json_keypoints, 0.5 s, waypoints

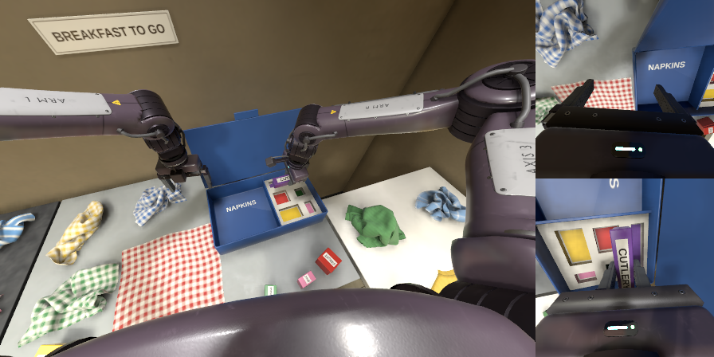R 533 -150 133, 21 4 -98, 96 17 21, 29. L 509 193 183, 0 0 -100, 0 -100 0, 110. Base. Head -8 52. Camera 131 -10 669, 61 -9 -79, -14 -99 0
{"right": {"points": [507.8, -154.6, 250.8, 509.0, -154.0, 128.3, 556.3, -145.4, 138.7]}, "left": {"points": [509.4, 192.5, 302.8, 509.1, 127.6, 182.8, 509.1, 257.6, 182.9]}, "base": [0.0, 0.0, 0.000], "head": [-0.139, 0.906]}

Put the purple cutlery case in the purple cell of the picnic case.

{"right": {"points": [546.9, -153.2, 219.5, 552.8, -151.9, 97.7, 594.4, -144.3, 107.5]}, "left": {"points": [509.3, 192.6, 302.7, 509.1, 127.6, 182.7, 509.1, 257.6, 182.8]}, "base": [-0.2, 0.1, 0.000]}
